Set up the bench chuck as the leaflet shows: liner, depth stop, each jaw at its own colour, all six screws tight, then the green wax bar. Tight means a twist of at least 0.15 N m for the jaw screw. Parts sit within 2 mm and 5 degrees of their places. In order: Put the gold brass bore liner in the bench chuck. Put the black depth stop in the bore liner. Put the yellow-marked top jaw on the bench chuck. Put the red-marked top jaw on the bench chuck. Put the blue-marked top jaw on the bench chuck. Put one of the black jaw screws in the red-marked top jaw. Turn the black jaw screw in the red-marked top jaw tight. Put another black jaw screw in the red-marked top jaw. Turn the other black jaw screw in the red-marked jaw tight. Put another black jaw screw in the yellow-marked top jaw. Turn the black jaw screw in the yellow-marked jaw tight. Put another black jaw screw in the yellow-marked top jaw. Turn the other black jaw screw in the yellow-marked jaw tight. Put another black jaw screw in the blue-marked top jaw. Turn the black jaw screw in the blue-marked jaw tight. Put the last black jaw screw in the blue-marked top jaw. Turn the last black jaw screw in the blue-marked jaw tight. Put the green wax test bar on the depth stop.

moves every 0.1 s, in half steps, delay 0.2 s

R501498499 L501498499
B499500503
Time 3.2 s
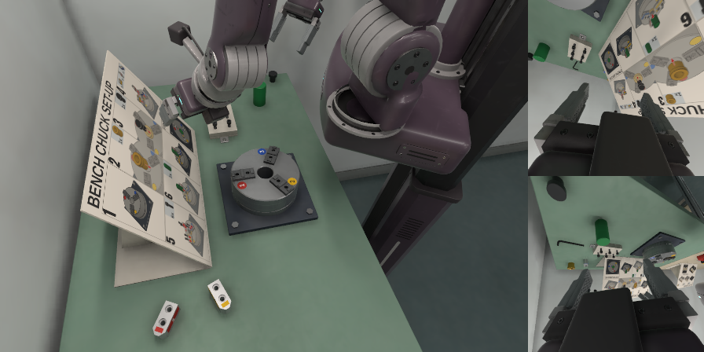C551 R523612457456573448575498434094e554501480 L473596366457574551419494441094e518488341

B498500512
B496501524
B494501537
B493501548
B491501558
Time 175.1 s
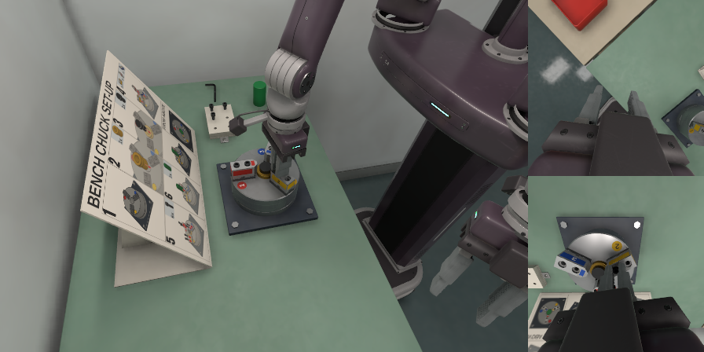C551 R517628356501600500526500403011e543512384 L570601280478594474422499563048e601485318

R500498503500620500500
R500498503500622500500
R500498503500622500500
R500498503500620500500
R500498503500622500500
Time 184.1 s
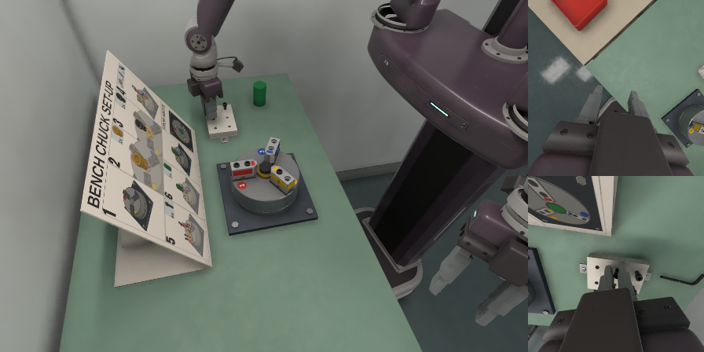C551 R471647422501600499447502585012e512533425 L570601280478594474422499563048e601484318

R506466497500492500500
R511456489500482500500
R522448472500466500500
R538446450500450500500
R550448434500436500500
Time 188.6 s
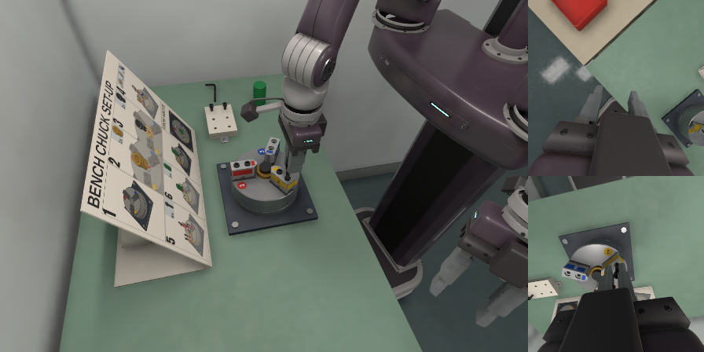C551 R523621352501600501523500403012e549507384 L570601280478594474422499563048e601485318

R501510501
R501510501
R501508501
R500508503
R500510503
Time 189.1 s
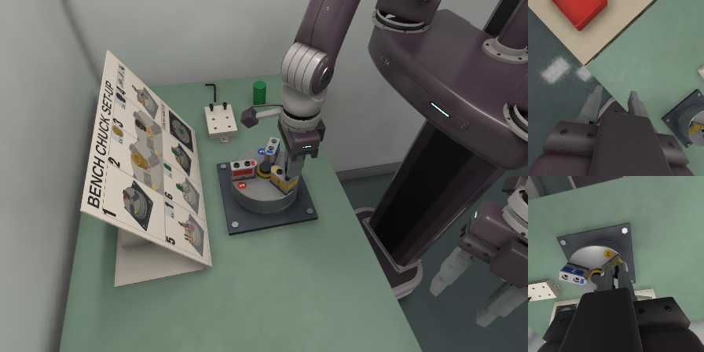C551 R523624352501600501523500403012e548509383 L570601280478594474422499563048e601485318

R501510501
R503510503
R503510503
R500510503
R500510503
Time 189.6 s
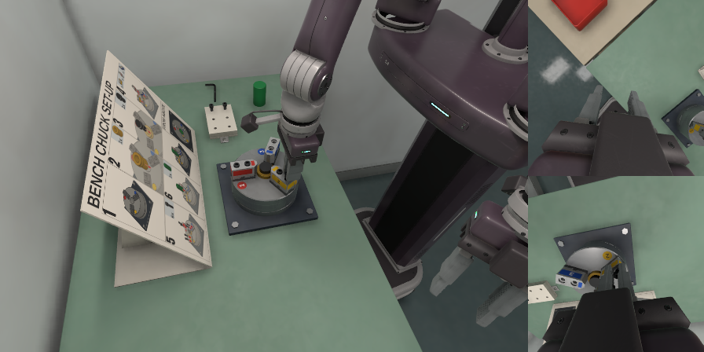C551 R523626352501600501523500403012e547511382 L570601280478594474422499563048e601485318

hold
R500498503
R501498504
hold
hold
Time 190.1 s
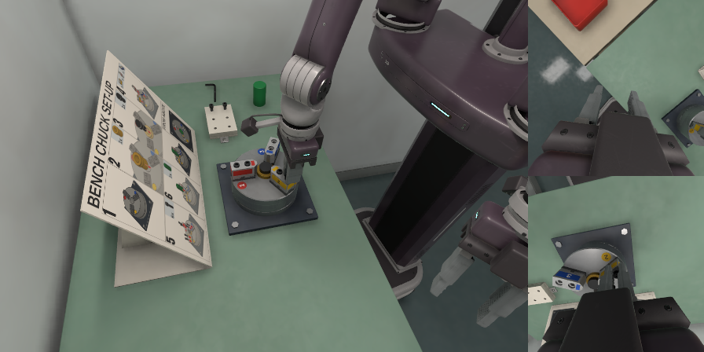C551 R523628352501600500523500403011e547512382 L570601280478594474422499563048e601485319

hold
hold
R501498504501534499500
R501498501501570499500
R500498500503596500500
R499498499501612501500
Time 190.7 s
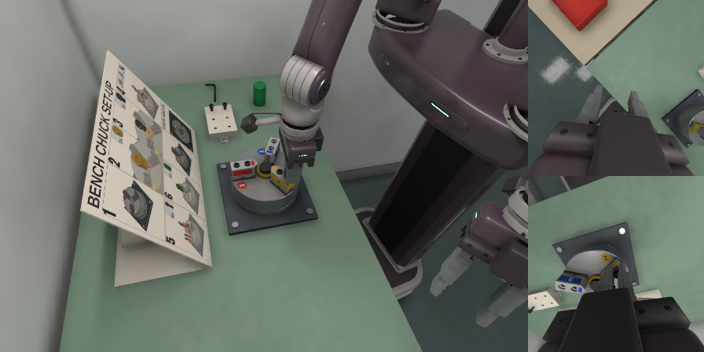C551 R523628352502600500507500400011e547512382 L570602280478594474422499563048e601484319

R497500500501622501500
R494500500501624499500
R493500501501622499500
R492500503503620500500
R492500506503622500500
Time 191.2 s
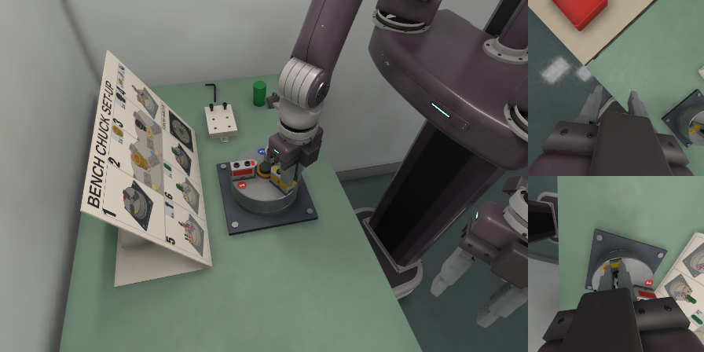C551 R522628350502600500417502445011e546513381 L570601280478594474422499563048e602484319

R492500506503614500500
R494500506503572500500
hold
hold
hold
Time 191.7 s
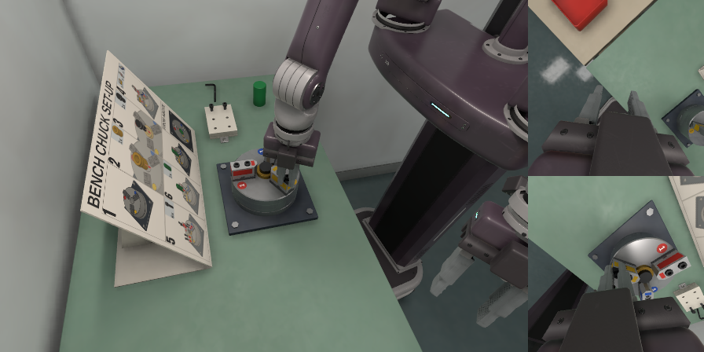C551 R521628350502600501404502529011e545514381 L570601280478594474422499563048e601484319

R501498504500468500514
R504498504499432501504
R507498504499404501500
R510496504499388501500
R510496504500380500500
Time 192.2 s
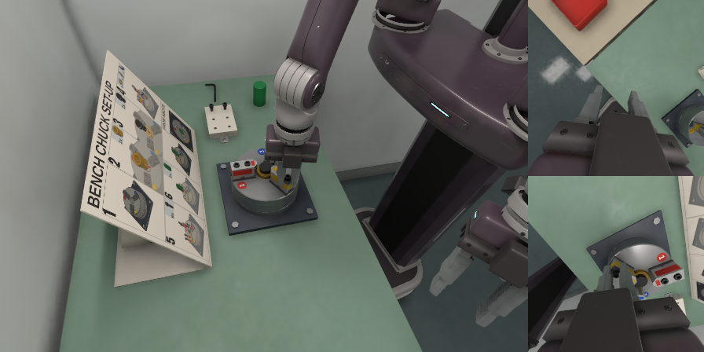C551 R521628350502600501401502486015e546513381 L570601280478594474422499563048e601485319

R510496507500378500500
R507498510497378500500
R506498511497380500500
R503498511500378500500
R503496511500386500500
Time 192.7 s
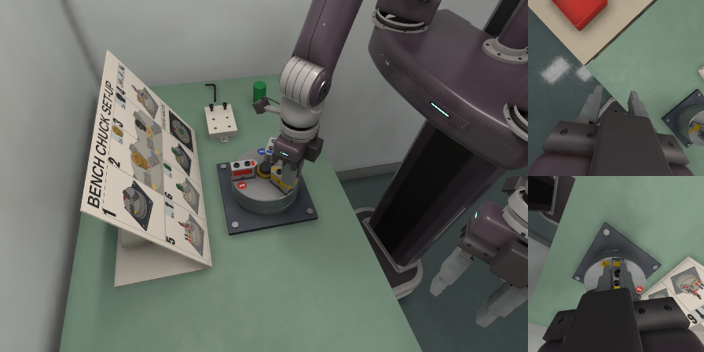C551 R523628351501600500469501405016e547512382 L570602280478594474422499563048e601485318

R504498510500430500500
R501498507500474500500
hold
hold
R501498501500534500484
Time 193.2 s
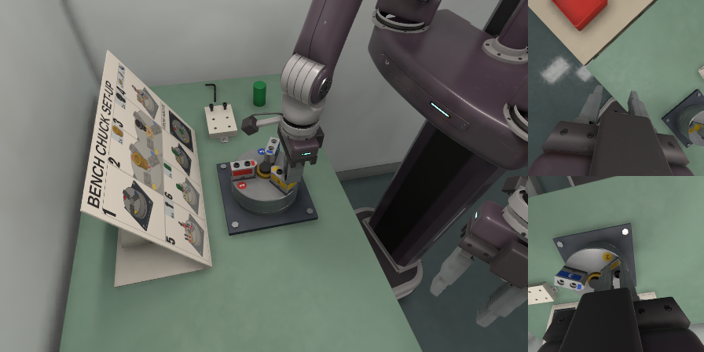C551 R523627352501600501523501403016e547512382 L570601280478594474422499563048e601484318

R501498499500570500500
R499498496500598500500
R497500494500614500500
R496500496501622499500
R496500499501622499500
